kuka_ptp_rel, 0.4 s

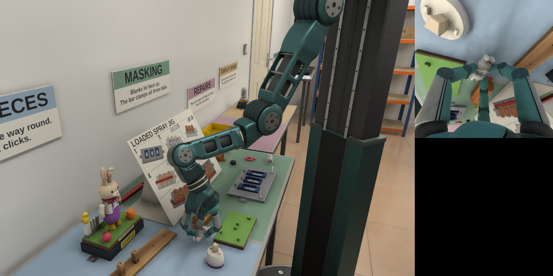R joints -2 23 59 25 -104 65, 454 28 39, -4 -19 -98, 52 -84 14, 25, tips 0 -22 152, 17 10 151, -17 10 152. Torso joints 811. Base. Camera 757 688 601, -41 -84 -36, -90 44 0

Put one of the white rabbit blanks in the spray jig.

PTP_REL {A1 -2.35, A2 -12.70, A3 29.10, A4 -3.78, A5 -2.70, A6 0.59}
GRIP(9.6)
SET_index({index_x 1.3, index_y -0.4, index_z 0.5})
SET_middle({middle_x -1.3, middle_y -2.0, middle_z -0.5})
